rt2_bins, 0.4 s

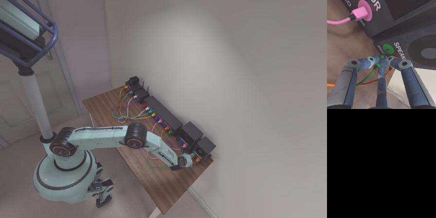R 600 -458 858, 78 -6 -62, 25 -88 40, 6, tips 0 -14 146, 4 2 141, -12 8 146. Base. Camera -31 -554 1889, 56 41 -72, 72 -67 18

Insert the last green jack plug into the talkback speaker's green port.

0 144 128 128 128 128 128 255 128 132 126 123 126 125 133 125 124 128 128 128
